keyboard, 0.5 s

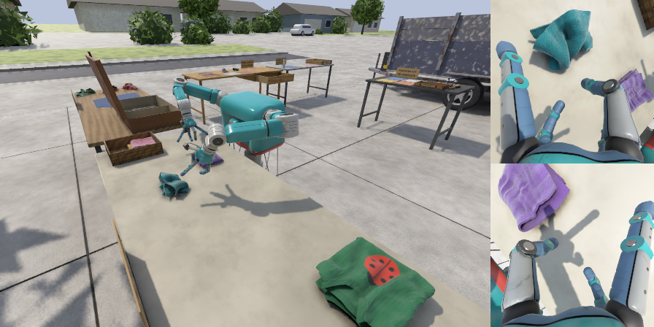R -325 568 1335, 23 91 -34, -52 41 75, 58, tips 0 -36 123, 96 0 109, 0 36 123, -96 0 108. L -215 517 895, -49 83 27, -67 -56 49, 40, tips 0 27 124, 92 0 112, 0 -26 123, -90 0 114. Base. Camera 640, 0 49 87, 100 1 0

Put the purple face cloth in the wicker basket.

R> d18 f6 s24 L> a26 f28 s68 i8 q5 j10
